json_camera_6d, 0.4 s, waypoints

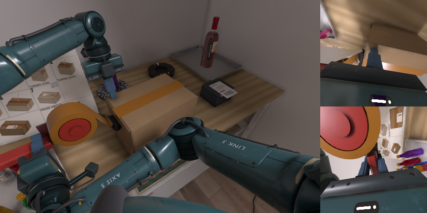R -303 91 395, -59 -56 59, -3 74 67, 22. L -158 -40 522, 13 83 54, 81 -40 43, 0. Base. Head -15 44. Camera 1281, 0 -72 -69
{"right": {"position": [-0.303, 0.091, 0.395], "rotation": [0.808, -0.378, 0.452, -0.030, 0.739, 0.673], "gripper": 0.022}, "left": {"position": [-0.158, -0.040, 0.522], "rotation": [-0.577, -0.385, 0.720, 0.807, -0.404, 0.430], "gripper": 0.000}, "base": [0.000, 0.000, 0.000], "head": [-0.262, 0.767]}

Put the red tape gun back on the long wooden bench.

{"right": {"position": [-0.304, 0.095, 0.398], "rotation": [0.808, -0.375, 0.455, -0.036, 0.739, 0.673], "gripper": 0.000}, "left": {"position": [-0.157, -0.034, 0.528], "rotation": [-0.579, -0.379, 0.722, 0.805, -0.404, 0.434], "gripper": 0.001}, "base": [0.000, 0.000, 0.000], "head": [-0.262, 0.767]}
